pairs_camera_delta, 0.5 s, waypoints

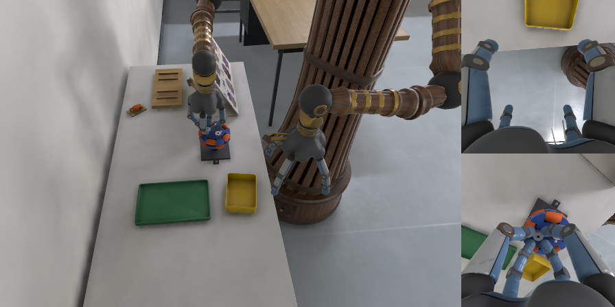R -90 -104 1238, -2 67 75, 99 14 -10, 25, tips 0 -22 178, 22 0 178, 0 22 178, -22 0 178. L 210 53 1019, -2 66 75, -72 -52 45, 195, tips 0 110 179, 110 0 179, 0 -110 179, -110 0 179. Base. Camera 991, 2 -66 -75

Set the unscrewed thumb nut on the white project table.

R: position x=+1 y=+1 z=+0 rotation rx=-0.8 ry=+38.3 rz=+43.0 grip=+1 thumb thumb_x=+0 thumb_y=-1 thumb_z=+0 index index_x=+1 index_y=+0 index_z=+0 middle middle_x=+0 middle_y=+1 middle_z=+0 ring ring_x=-1 ring_y=+0 ring_z=+0 | L: position x=+0 y=+0 z=+0 rotation rx=-0.1 ry=+0.0 rz=+0.0 | base forward=+0 left=+0 turn_left=+0.0
